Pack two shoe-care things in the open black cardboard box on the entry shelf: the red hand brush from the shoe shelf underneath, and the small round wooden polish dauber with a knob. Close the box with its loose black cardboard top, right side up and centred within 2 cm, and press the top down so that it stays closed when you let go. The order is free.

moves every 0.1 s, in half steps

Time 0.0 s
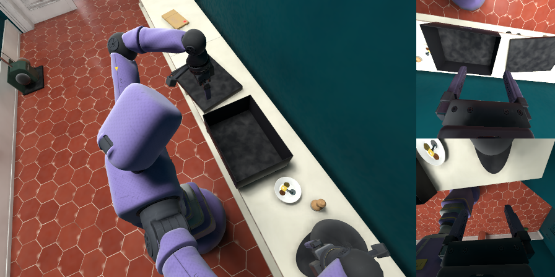C562 R552657243500600500541500409068e501607217 L482638370500600500459500591068e426597380

R496498501 L497500499
R503492509504500492500 L493508498493496498500
R516480526509498482500 L489524498480492496500
R528468543515498471500 L484542497466486493500
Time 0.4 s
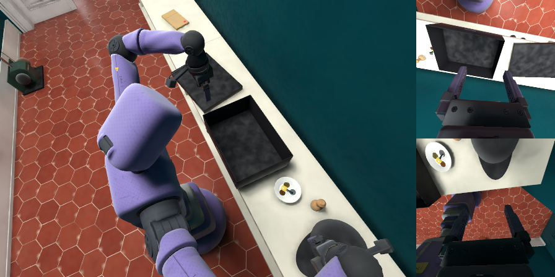C562 R555654247509600505541501409068e501606217 L480642370502599490456510589068e424600381

R538458559521498463500 L479558495457480492500
R541450568525496455500 L474566492451476492500
R541446570524496453500 L473570488449472493500
R542444572527496455500 L473572482449468494500
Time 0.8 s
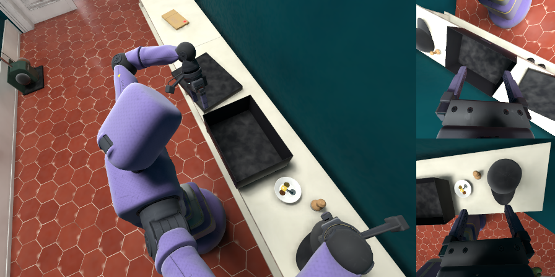C562 R564644262539590522544503410068e500605217 L476657367514588455441544568068e414620387

R543442574527494455500 L471574478453468498500
R540442573524492453500 L473580471456466503500
R537440570524492453500 L475588460458464508500e458598464
R531448559522494460500 L478594450462464511500e458572458
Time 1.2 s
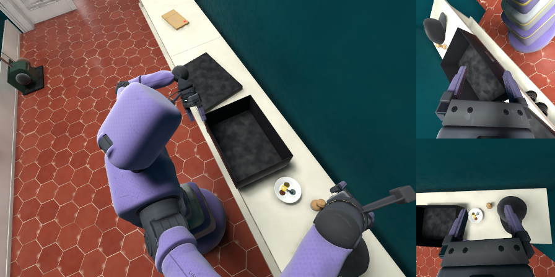C562 R573632277563567539550503413068e501602220 L471676360527570434426559532068e404647382

R522458545517494471500 L481594445465464514500
R512474528510496482500 L482588443470466517500
R504488511 L483582445474468517500
L485568452479472514500
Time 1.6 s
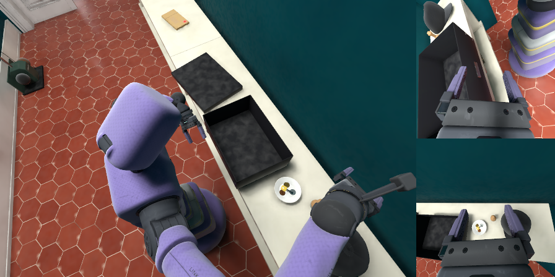C562 R576627283569557544552503414068e502601222 L467696348537558427415553499068e396658372

L489550462487480511500
L492530477492488507500
L495510491
hold
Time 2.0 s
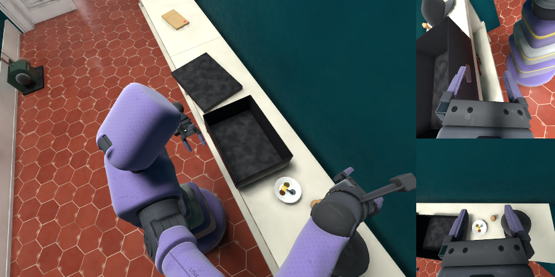C562 R576627283569557544552503415068e502601222 L466701344541555427414549489068e393661367

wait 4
R497498497
hold
R497498497 L497498499
hold
hold
R497500499
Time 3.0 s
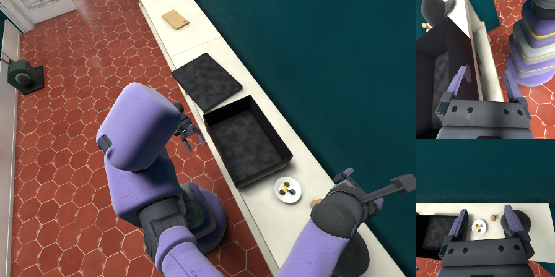C562 R576627282569557544552503414068e502601222 L466701344541555427414550490068e393661367

R497504499e503506503 L498504501e503504503
R497514499e503514503 L498512501e503512503
R498522501e504522505 L497520499e503522503
R498528501e504530505 L497528499e503530501
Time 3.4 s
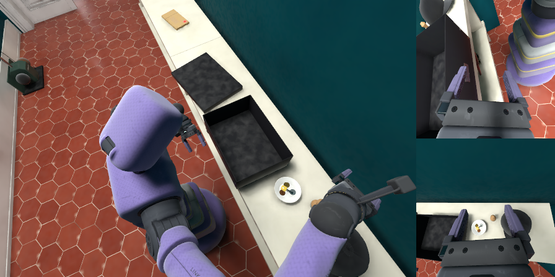C562 R576630282569557544552503414068e502604222 L466704344541555427414550490068e393664367

R497538499e505538502 L497536499e503538501
R497544499e505542502 L497544499e504542501
R497550499e507544502 L497550499e506544500
R497552499e507544502 L498550501e506544500
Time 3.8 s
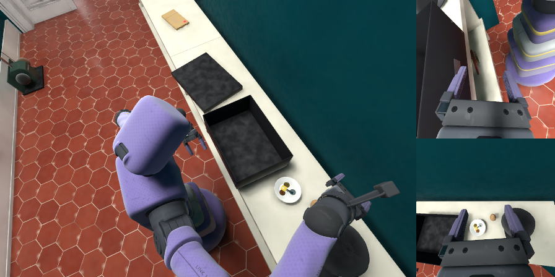C562 R576640283569557544552503414068e503613222 L466714344541555427414549490068e394672367

R497544499e507542502 L498544501e505542502
R497542499e507542502 L499542498501500502500e505542502
R497538499e507542502 L499538498e504540501
R497540499e508540504 L497538499e504538501
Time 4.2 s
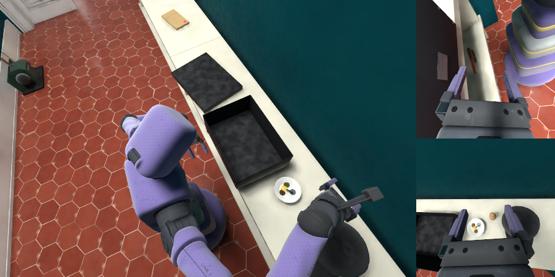C562 R576649283569557544552503415068e504622221 L466723344540556427413549489068e394682367

R498538501e508540504 L497538499e503536501
R498536501e508540504 L498536501e503536503
R497538499e507542502 L498538501e504538501
R497538499e507540502 L497538499e504538501
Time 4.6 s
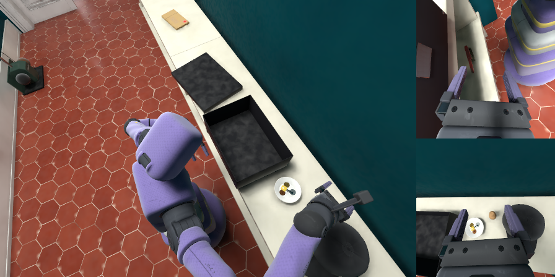C562 R576659283569557544552503414068e504632220 L466732344540556427413549490068e394690367

R497538499e507540502 L497538499e504538501
R497536499e507540502 L498536501e504538501
R497536499e507540502 L500536500e505536502
R497536499e508538504 L499536498e505536502
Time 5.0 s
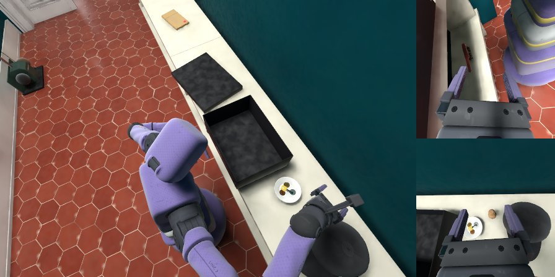C562 R576668283569557544552503414068e505641220 L466741344540556428413549490068e395697366

R498540501e508540504 L497538499e504538501
R498538501e508542504 L497538499e503538501
R499540498e509546501 L497542499e504540501
R497538499e508544499 L498540501e504538501
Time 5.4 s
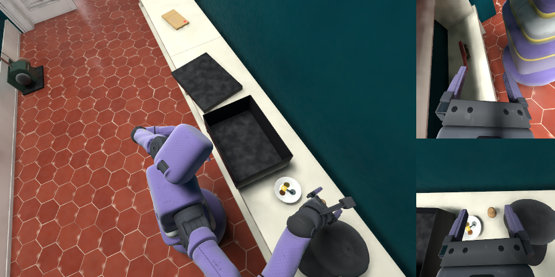C562 R576675283569557544552503414068e506650219 L466749344540556427413549490068e395706366

R497536499e507540502 L500536500e504536501
R497536499e507540502 L497536499e504536501
R497536499e507542502 L497536499e504536501
R497538499e507544502 L499538498e504538501
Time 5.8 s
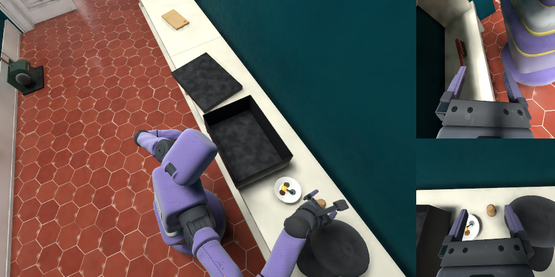C562 R576685283569557544552503414068e507660219 L466758344540556428413549490068e395713365

R497540499e507546502 L500540500e504540501
R497542499e509546501 L498542501e504540501
R496538499e506544500 L497540499e504538499
R497530499e507542502 L497532499e504536499
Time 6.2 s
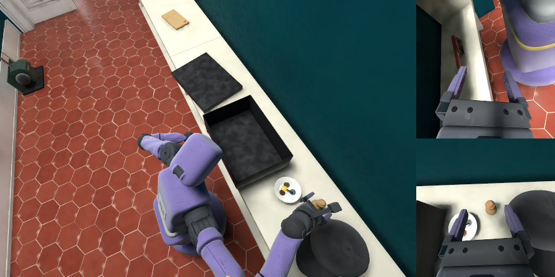C562 R576694282569557544552503414068e507671218 L466768344540556428413549490068e396722365

R497522499e505538502 L498524501499500498500e502532499
R496514499e503524503 L500516500e502522499
L500508500
hold
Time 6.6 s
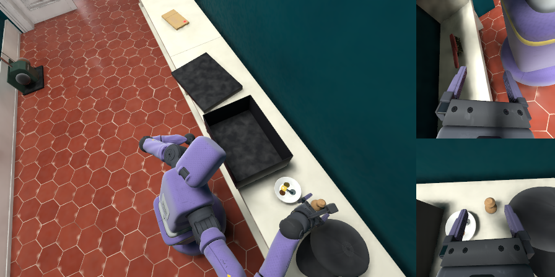C562 R576697282569557544552503414068e508676218 L466771344541556427414549489068e396726364

hold
hold
hold
L501502497
L520510491499494498500
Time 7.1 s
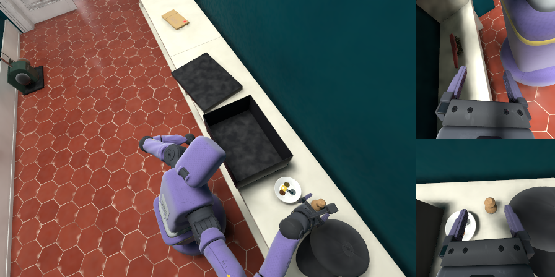C562 R576697282569557544552503414068e508676218 L466772344541555427414549489068e396727364

L543522483497490499500
L560532477494486500500
L572536475494484502500
L579536472497482503500
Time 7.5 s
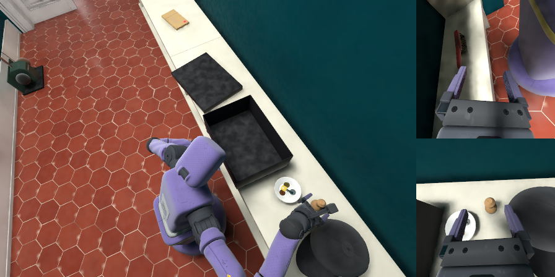C562 R576698282569557544552503414068e508676218 L479778339547553430415549480068e404736366

L583534471498482505500
L586534468496484508500e569570478
L589532465499484509500
L591530462502484512500
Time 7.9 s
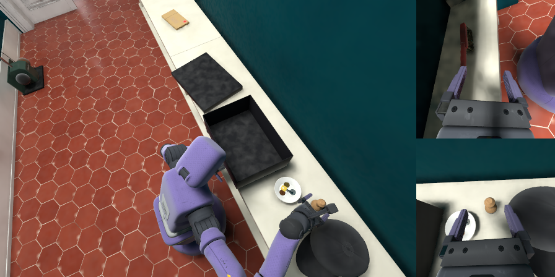C562 R576698282569557544552503414068e508677218 L499786332552554434416543468068e418750362

L591528462505484513500
L592526459507482514500
L590526456509480514500
L588526454513480512500
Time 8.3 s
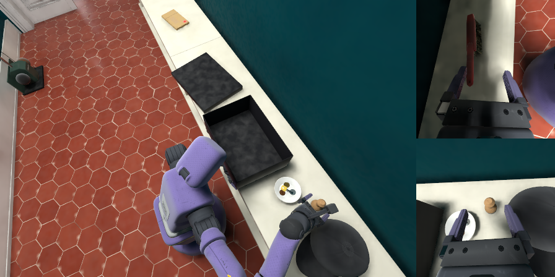C562 R576698282569557544552503414068e508677218 L519793323554563444416536460068e437759353

L583526454516478509500
L574530457517480505500
L562532459515484499500
L548532466511488494500
